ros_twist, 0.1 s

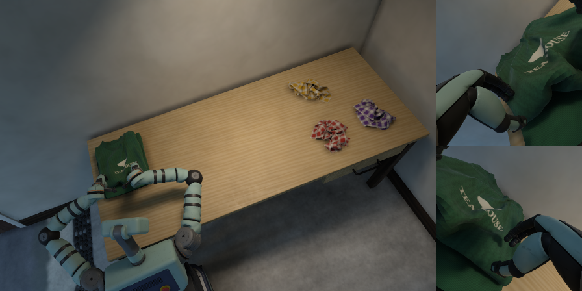R 641 -99 894, 17 0 -99, 98 -4 17, 38, tips 13 14 105, 18 64 105, 4 64 105. L 647 79 894, 17 -1 -99, -98 4 -17, 37, tips 13 -15 104, 18 -65 106, 3 -65 106. Base. Camera -265 -349 2394, 50 -12 -86, -39 -92 -9

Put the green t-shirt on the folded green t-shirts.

right_twist: {linear: {x: -0.008, y: 0.003, z: -0.010}, angular: {x: 0.00, y: 0.00, z: 0.00}}
right_gripper: {position: 0.038}
right_thumb: {thumb_x: 0.000, thumb_y: 0.000, thumb_z: 0.000}
right_index: {index_x: 0.000, index_y: 0.000, index_z: 0.000}
right_middle: {middle_x: 0.000, middle_y: 0.000, middle_z: 0.000}
left_twist: {linear: {x: -0.003, y: -0.005, z: 0.001}, angular: {x: 0.00, y: 0.00, z: 0.00}}
left_gripper: {position: 0.037}
left_thumb: {thumb_x: 0.000, thumb_y: 0.000, thumb_z: 0.000}
left_index: {index_x: 0.000, index_y: 0.000, index_z: 0.000}
left_middle: {middle_x: 0.000, middle_y: 0.000, middle_z: 0.000}
cmd_vel: {linear: {x: 0.000, y: 0.000}, angular: {z: 0.00}}
